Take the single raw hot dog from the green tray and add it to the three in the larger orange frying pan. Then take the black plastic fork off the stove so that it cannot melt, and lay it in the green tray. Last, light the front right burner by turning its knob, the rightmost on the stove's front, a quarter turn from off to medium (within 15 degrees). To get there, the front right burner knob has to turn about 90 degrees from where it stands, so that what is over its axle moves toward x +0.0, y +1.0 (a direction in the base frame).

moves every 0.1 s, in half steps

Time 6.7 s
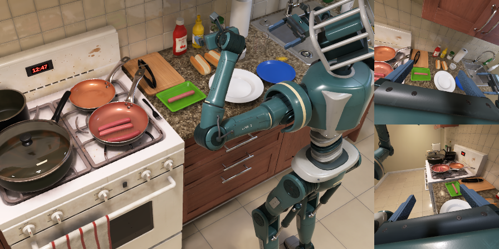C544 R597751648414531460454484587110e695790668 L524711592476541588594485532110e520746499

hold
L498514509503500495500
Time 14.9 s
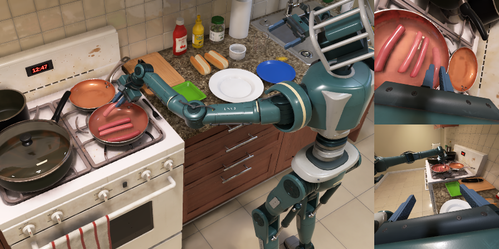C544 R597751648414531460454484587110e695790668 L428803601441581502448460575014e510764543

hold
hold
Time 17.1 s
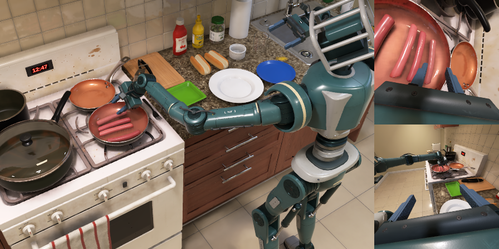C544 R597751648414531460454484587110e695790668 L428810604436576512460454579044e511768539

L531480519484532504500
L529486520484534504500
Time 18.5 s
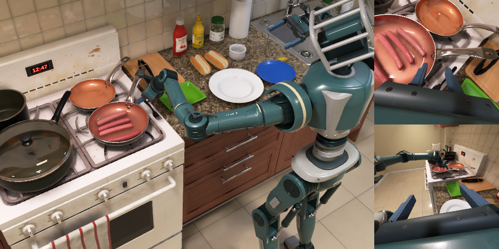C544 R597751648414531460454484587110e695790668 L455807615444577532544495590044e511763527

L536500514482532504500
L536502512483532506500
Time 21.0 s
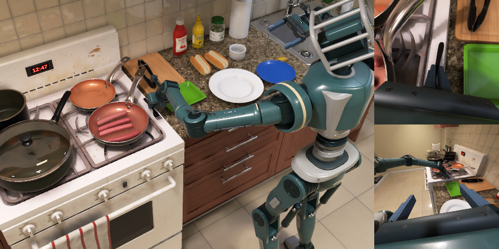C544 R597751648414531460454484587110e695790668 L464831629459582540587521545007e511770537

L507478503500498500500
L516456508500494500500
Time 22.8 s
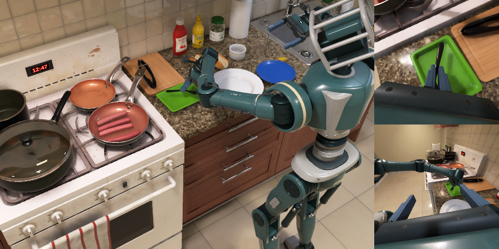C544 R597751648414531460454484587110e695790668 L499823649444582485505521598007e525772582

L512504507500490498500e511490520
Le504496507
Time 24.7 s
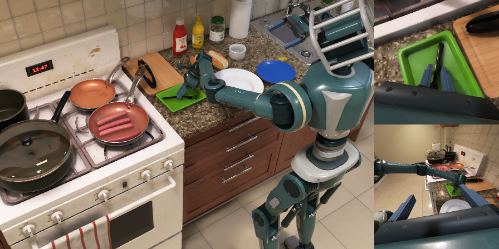C544 R597751648414531460454484587110e695790668 L494835652446582480497521598021e531775589

L503472497
L509446494502502500514
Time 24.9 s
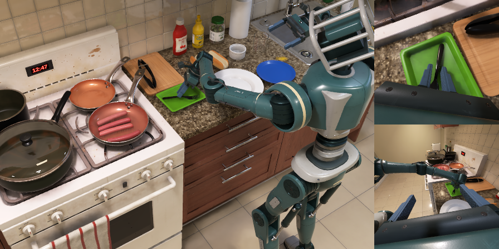C544 R597751649414531460454484587110e695790668 L495832652446582480497521598021e531774588

L509432477506510501500
L506432457511518502500
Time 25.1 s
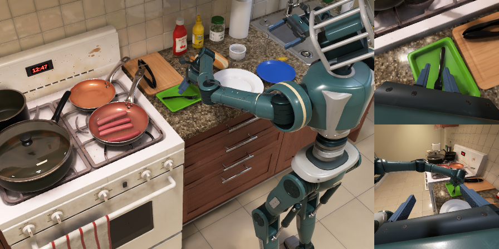C544 R597751649414531460454484587110e695790668 L496823648445582486502518598035e526771583

L500456440513524501500
L495484429515530501500
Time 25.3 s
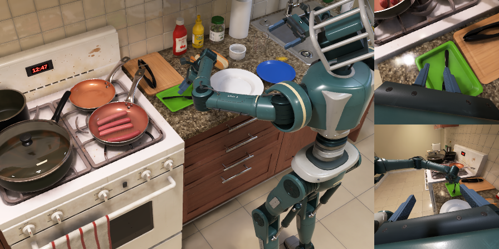C544 R597751648414531460454484587110e695790668 L496819643444582493509514599035e518769572

L493502426517534502500
L493504426519534502500
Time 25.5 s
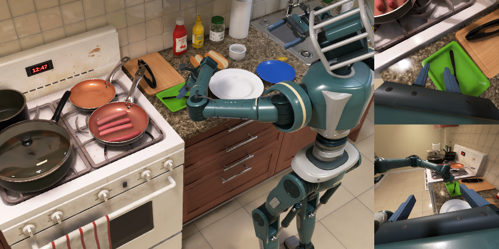C544 R597751648414531460454484587110e695790668 L495820633443582509524506597035e513769558

L495504427516534500500
L495504427516534500500
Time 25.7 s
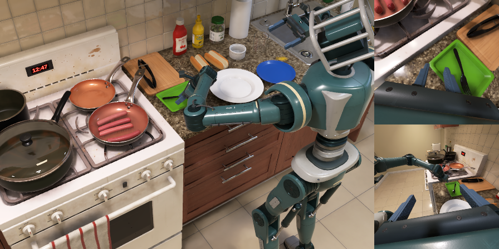C544 R597751648414531460454484587110e695790668 L495820625445581522537500593035e511768543

L495504427517534502500
L496504425517534502500
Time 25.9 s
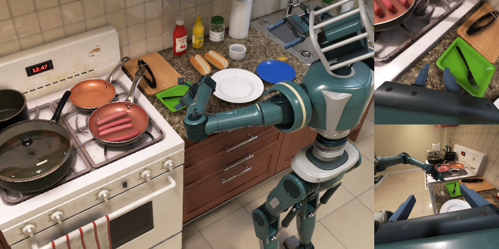C544 R597751648414531460454484587110e695790668 L495820617448578534548494587035e511765529

L498502424517534502500
L499502426516534500500
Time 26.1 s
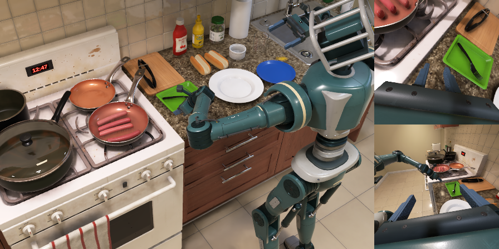C544 R597751648414531460454484587110e695790668 L495820609452576545559489580035e513761515

L499502426518534500500
L499502426518534500500
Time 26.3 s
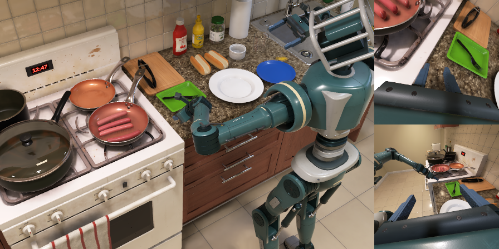C544 R597751648414531460454484587110e695790668 L495821601459572556568484571035e518755502

L500502424517534502500
L501502426517536502500
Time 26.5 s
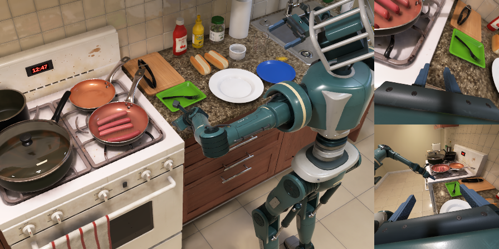C544 R597751648414531460454484587110e695790668 L495821592466568565577480561035e524748493

L503502425516536500500
L501500426518534500500
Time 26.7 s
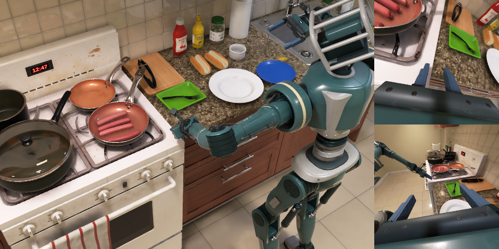C544 R597751648414531460454484587110e695790668 L495821584475563573584477549035e529742488

L501502426519534504500e519446493
L502506421520534506500e509464502
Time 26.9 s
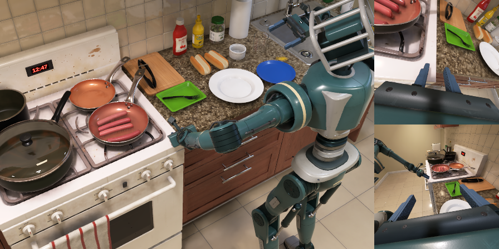C544 R597751648414531460454484587110e695790668 L495821576483557580590475536035e531736487

L501514419522530507500
L501526418525526510500
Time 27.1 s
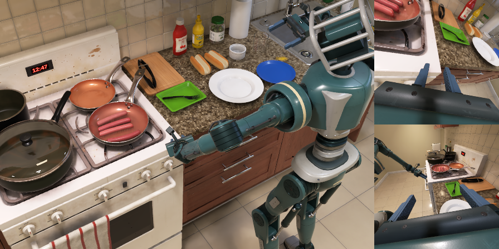C544 R597751648414531460454484587110e695790668 L495823566490550586594476525035e532734487

L500540424528518516500
L499552434531508519500
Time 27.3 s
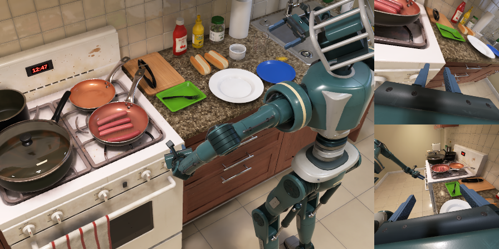C544 R597751648414531460454484587110e695790668 L495828558492539592596480517035e530739487

L497560453529496520500
L495562468528488522500
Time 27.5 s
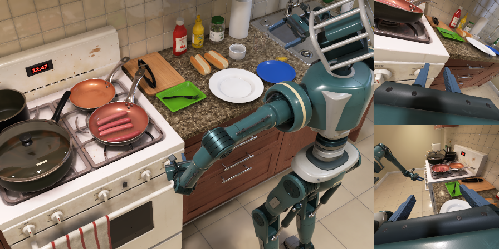C544 R597751648414531460454484587110e695790668 L494833554489531594597484517035e526746490

L493560481524482523500
L493560489522476522500
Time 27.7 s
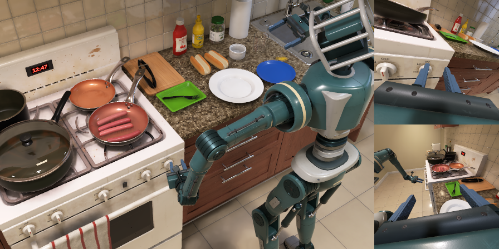C544 R597751648414531460454484587110e695790668 L493841551477518596597492524035e522755496

L495560495521474518500
L495558497521474518500e494598551
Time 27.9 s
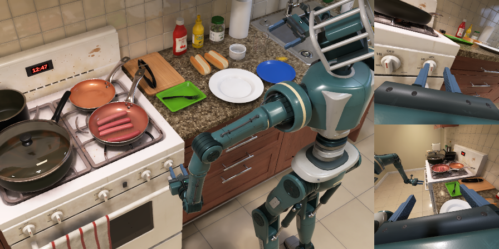C544 R597751648414531460454484587110e695790668 L493848551467509594594496533035e519765503

L497548497516478515500e506584534
L499534496511482510500e509562522
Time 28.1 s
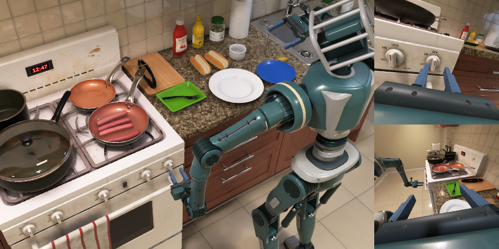C544 R597751648414531460454484587110e695790668 L492853550460502592592500540035e519775507

L498518500507490504500
hold
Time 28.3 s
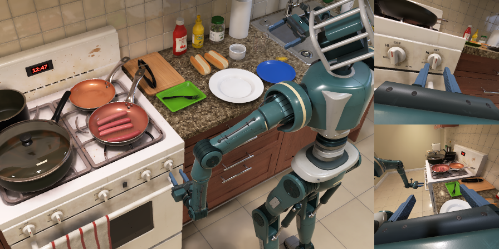C544 R597751648414531460454484587110e695790668 L492854550458500591591500542035e520779509

hold
hold
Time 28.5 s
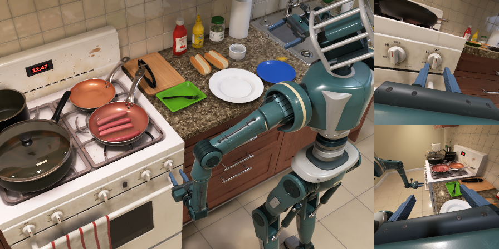C544 R597751648414531460454484587110e695790668 L492854550457500590590500543035e520779509

L494502510500492500496
L487506522500486500500
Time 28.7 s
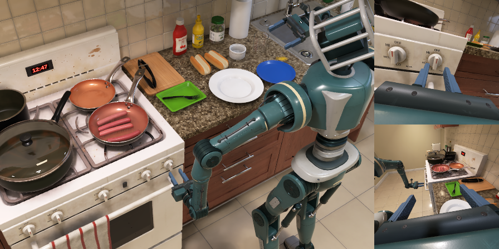C544 R597751648414531460454484587110e695790668 L491854551454500589589500546031e520779509

L481508531500484500500
L479506532500486500500
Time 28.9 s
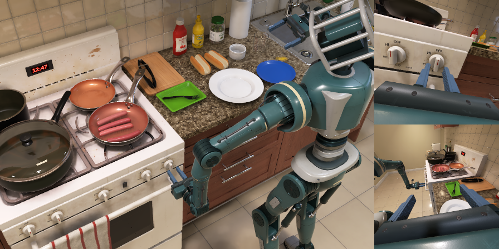C544 R597751648414531460454484587110e695790668 L489855555449500586586500551031e520780510

L481504531
L484502526500496500500
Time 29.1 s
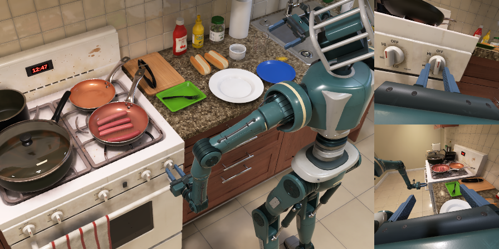C544 R597751648414531460454484587110e695790668 L487856558447500585585500553031e520780511

L491500514
hold
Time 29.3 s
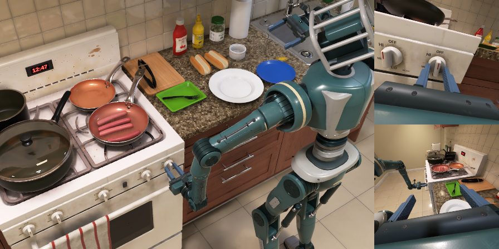C544 R597751648414531460454484587110e695790668 L486856559446500584584500554031e520780511

hold
L500500500500500500468
hold
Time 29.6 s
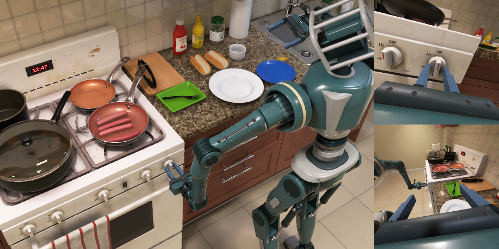C544 R597751648414531460454484587110e695790668 L486856559446500584584500554027e520780511

hold
hold
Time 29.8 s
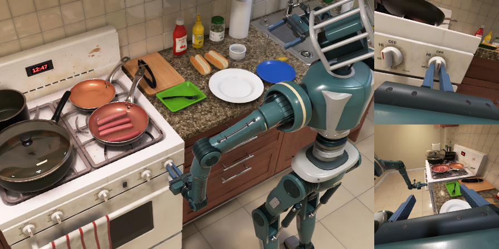C544 R597751648414531460454484587110e695790668 L486856559446500584584500554011e520780511

hold
hold
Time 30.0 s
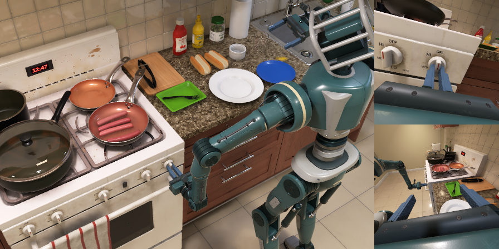C544 R597751648414531460454484587110e695790668 L486856559446500584584499554011e520780511

hold
hold
L500500500513502478500
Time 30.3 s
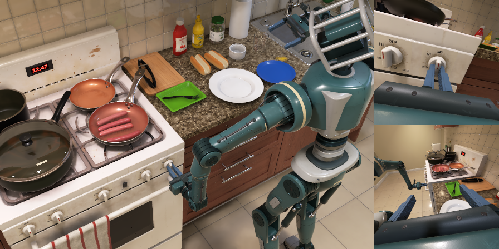C544 R597751648414531460454484587110e695790668 L486856559446500584584497554011e520780511

L500500500528502452500
L500500498540502435500
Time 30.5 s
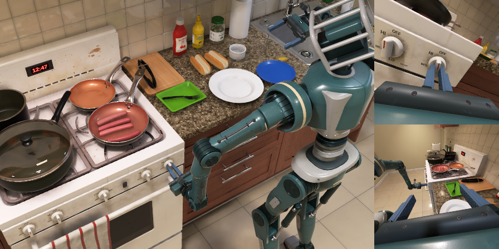C544 R597751648414531460454484587110e695790668 L487856559446500584583480552011e520780511

L498500499546502425500
L498502499548502419500e499498502
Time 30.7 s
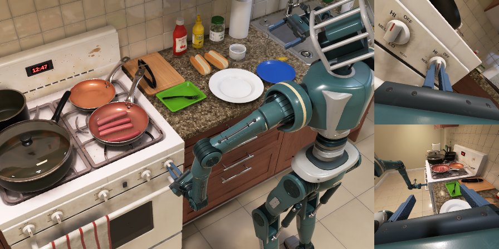C544 R597751649414531460454484587110e695790668 L487855560446500584569442544011e520780511

L495502497552502416500
L495502497552502416500
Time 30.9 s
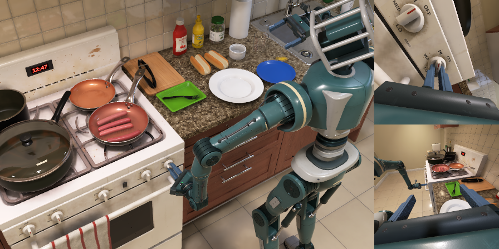C544 R597751649414531460454484587110e695790668 L487855560446499584546416529011e520780511

L493504496549502421500
L493506496543502430500
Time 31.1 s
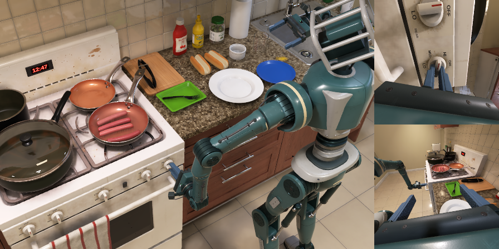C544 R598751649414531460454484587110e695790668 L487855560446499584521403513011e520780511

L493506496534502443500
L492508494520502464500
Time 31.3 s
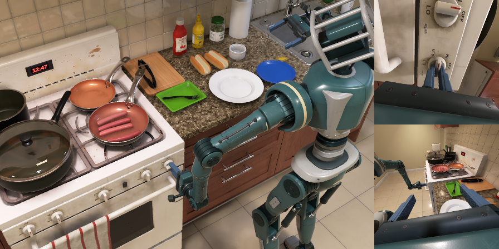C544 R598751649414531460454484587110e695790668 L487855560446500584506400503011e520780510

hold
hold
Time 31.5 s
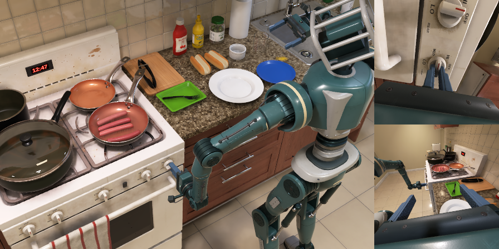C544 R598751649414531460454484587110e695790668 L487854560447500585500400500011e520779510

hold
L490510494498500499525
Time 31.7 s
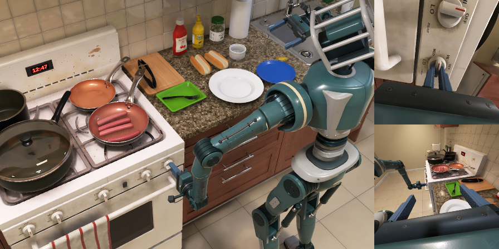C544 R598751649414531460454484587110e695790668 L487854560447500585500400500011e520780510

hold
hold
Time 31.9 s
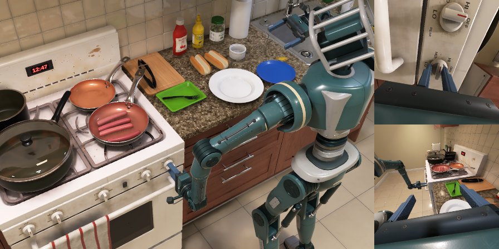C544 R597751648414531460454484587110e695790668 L486856559447501585499400501025e520780510

hold
L502498501
